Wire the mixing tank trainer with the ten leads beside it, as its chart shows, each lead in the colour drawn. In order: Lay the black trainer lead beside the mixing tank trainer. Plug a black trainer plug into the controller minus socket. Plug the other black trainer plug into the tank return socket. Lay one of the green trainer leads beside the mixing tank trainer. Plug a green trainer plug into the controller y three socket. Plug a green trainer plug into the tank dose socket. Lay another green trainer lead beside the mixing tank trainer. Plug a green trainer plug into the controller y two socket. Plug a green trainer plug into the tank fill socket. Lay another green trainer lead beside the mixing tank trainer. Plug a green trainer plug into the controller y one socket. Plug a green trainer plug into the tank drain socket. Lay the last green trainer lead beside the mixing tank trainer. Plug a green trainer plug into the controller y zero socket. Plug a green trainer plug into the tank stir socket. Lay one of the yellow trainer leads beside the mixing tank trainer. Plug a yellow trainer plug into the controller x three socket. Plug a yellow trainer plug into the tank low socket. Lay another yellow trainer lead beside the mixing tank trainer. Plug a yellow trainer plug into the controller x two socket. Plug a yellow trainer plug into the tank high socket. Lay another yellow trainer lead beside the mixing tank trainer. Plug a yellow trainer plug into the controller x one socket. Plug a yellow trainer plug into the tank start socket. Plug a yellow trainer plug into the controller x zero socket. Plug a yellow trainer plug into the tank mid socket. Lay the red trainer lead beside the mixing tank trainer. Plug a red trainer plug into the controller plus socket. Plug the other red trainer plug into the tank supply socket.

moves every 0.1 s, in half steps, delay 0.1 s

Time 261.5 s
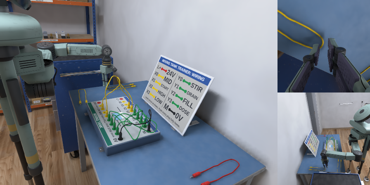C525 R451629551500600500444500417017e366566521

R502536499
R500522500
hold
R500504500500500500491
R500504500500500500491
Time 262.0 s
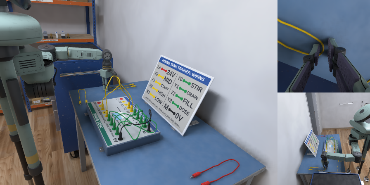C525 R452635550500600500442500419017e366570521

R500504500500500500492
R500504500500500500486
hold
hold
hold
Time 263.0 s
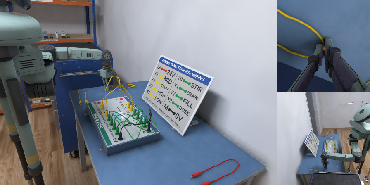C525 R452635551500600500442500419003e366570521

R500496500
R503488501
R507470506
R512450508
R517434510
R526424515
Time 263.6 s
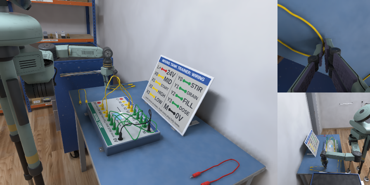C525 R453629551500600500442500419003e367567521

R540412522
R551404528501500497500
R564404535503500492500
R575408541507500486500
R580412543513500479500
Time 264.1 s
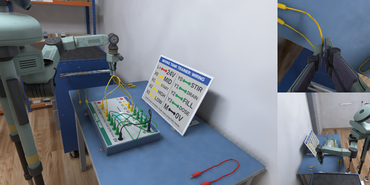C525 R464606558503600501442502419003e380558522

R581410545516500471500
R574410544518500466500
R568410540519500463500
R556416532518500466500
R544424526516500471500
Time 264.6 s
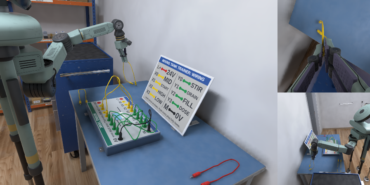C525 R484582569527596513445526421003e392552521

R530438519512500477500
R518446512509500481500
R507456506507498486500
R501468502505498491500
R500482500502500495500
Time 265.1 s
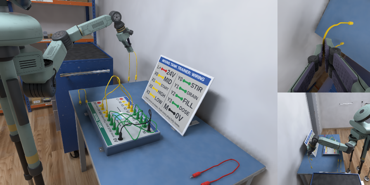C525 R491566574544587522452544424003e391549520

hold
hold
hold
hold
hold
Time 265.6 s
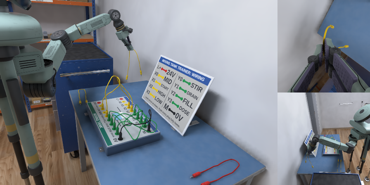C525 R491563574546585523453546425003e391549520

B499500500
B494501500
B485504500
B472508500
B459512500
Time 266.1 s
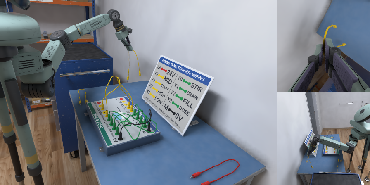C525 R489564572546586523453546424003e388549518

B450514500
B442516500
B439517500
B437518500
B439517500
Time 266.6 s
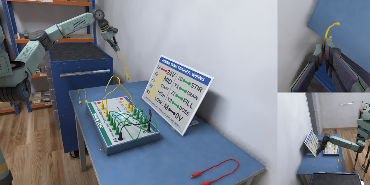C525 R465564559546586523453546424003e364549505

B446515500
B453513499
B464511499
B475507500
B488503501
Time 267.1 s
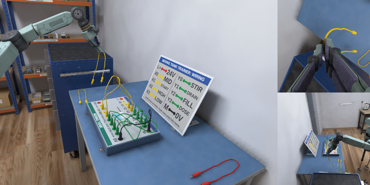C525 R440563544547585523453546425003e339549491

hold
hold
hold
hold
hold
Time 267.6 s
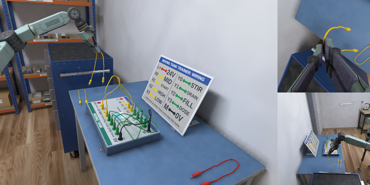C525 R438564543546586523453546424003e337549489

hold
hold
hold
hold
R494506501498498501500
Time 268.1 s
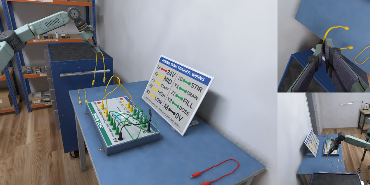C525 R437563543546585523453546425003e337549489

R488514499495492502500
R486528493486476502500
R487538486474460501500
R491544474468448501500
R496546460467442504500e505516507
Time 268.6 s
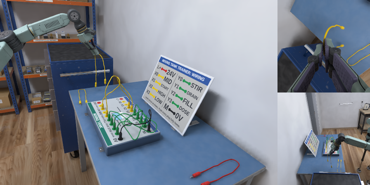C525 R435569541542588521466537414003e335549489

R500550445467438506500e510518509
R502556436467440510500
R509554422473452514500
R517550405479466516500
R522550396487484519500
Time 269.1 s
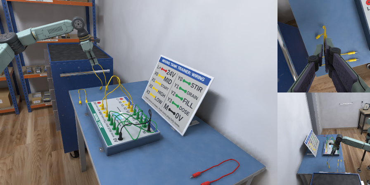C525 R435582526527595514514510401003e337551490

R522550396489494520500
R522554392489500520500
R523560389488500518500
R522564396490500517500
R519564404492500517500
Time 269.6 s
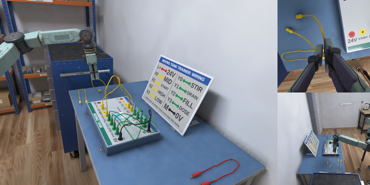C525 R442597498510599505520503402003e347551490

R516560417494500511500
R512550433496500506500
R510542448
R508536459498500501500
R506526473498500501500
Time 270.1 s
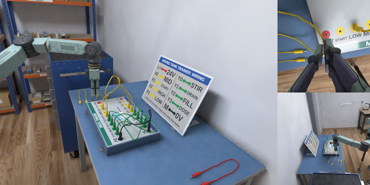C525 R446610479500600501521501402003e356554490

R504516483498500501522
hold
hold
R500500500
hold
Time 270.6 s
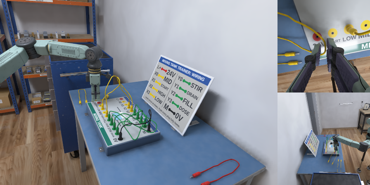C525 R447615474500600500521500402012e358556490

hold
hold
hold
R503496512500504500500
R508494527500510500500
R510494542501526502500
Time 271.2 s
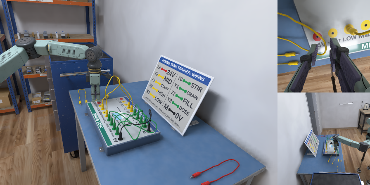C525 R447615474500600500520500402026e358556490

R511494545502542504500
R513494549503554503500
R513494553503560503500
R514494557502562504500
R514496557502562505500
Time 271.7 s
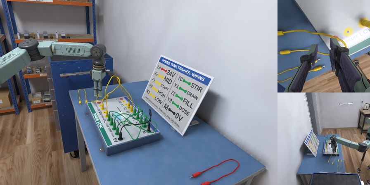C525 R450613487498600502481501402026e361559490

R513500553501562506500
R514502553501564506500
R513504555500564504500
R515506554500564504500
R513510553501562506500
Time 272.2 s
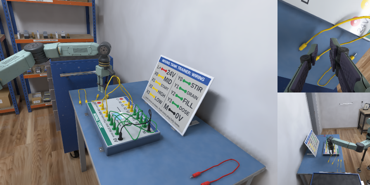C525 R454613502494600504430498428026e368562489

R514516553501562506500
R513524553500554504500
R512532552500542504500
R509536535502524504500
R507532516
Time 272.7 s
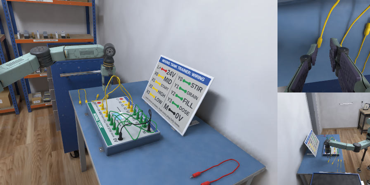C525 R457618516491599506405493471026e376567487

R502518504502502499500
hold
R500500500
hold
hold
hold
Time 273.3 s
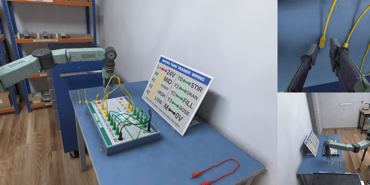C525 R457623518491599507403493475026e377569487

R500510500496506500500
R499522498488512499500
R499534498481520497500
R500540500479524496500
R500540500486516498500
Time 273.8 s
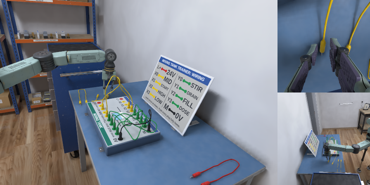C525 R457628518493600498401493486026e377572488

R499534498
R499520498
R500506500500500500475
hold
hold
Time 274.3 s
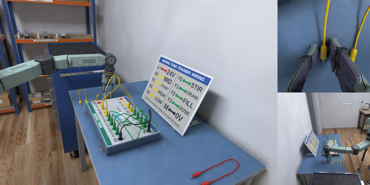C525 R457634518493600494401493491023e377576488

hold
hold
hold
hold
hold
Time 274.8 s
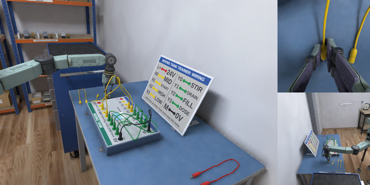C525 R457634518493600494401493491011e377576488

hold
hold
R500498500
R500484500
R501466497499498498500
R506446489494488487500
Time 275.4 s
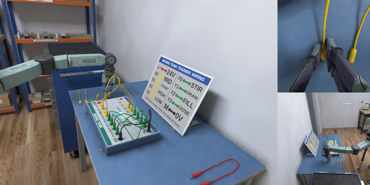C525 R457633518493600494401493491011e377576488

R511430480489478474500
R513434475480468465500
R515442469473460459500
R520452465468458457500
R522456462466460458500
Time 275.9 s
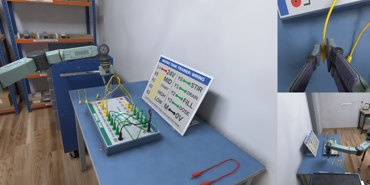C525 R460617513519597484406514469011e365573492

R525464458463462460500
R526470454458462459500
R528476450454464461500
R532482449454468461500
R535492445451472463500
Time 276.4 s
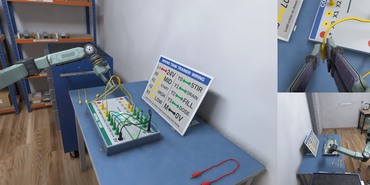C525 R467608501560574469432527432011e346586496

R535498445449474463500
R537504445445476465500
R539510446448480466500
R550524445457486473500
R558534444469490479500
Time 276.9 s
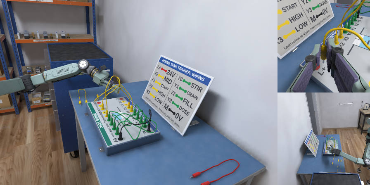C525 R477607487586534461456509411011e339612492

R550534459483496490500
R533526477494498496500
R516514493
hold
hold
